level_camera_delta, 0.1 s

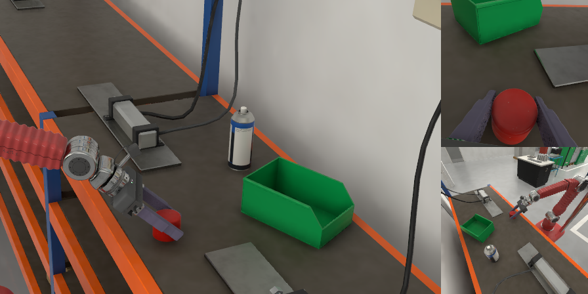R -52 930 1377, 76 64 7, 10 -1 -100, 63. Camera 964, 3 46 89, 100 -6 0

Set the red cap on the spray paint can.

R509468517500494500497
